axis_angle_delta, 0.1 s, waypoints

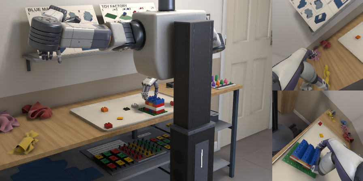R 429 -210 89, 0 0 -100, -7 100 0, 57, tips 15 13 124, 24 85 125, 6 85 125, -10 43 56, -22 42 51. L 379 381 397, 0 0 -100, -100 0 0, 96, tips 15 12 123, 21 -106 124, 4 -106 125, -13 -107 122, -28 -104 102. Base. Camera -1052 956 658, 78 -56 -27, -59 -81 -3

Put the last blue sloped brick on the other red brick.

right position: -0.1 0.0 -0.1; rotation: 0.07 -0.59 -0.80 0.9; gripper: 4.3; thumb: 0.4 4.1 -1.2; index: -0.2 -2.3 -0.3; middle: -0.1 -2.3 -0.6; ring: 0.0 -0.1 0.0; little: 0.1 0.0 0.1
left position: 0.0 0.0 0.0
base: 0.0 0.0 0.0
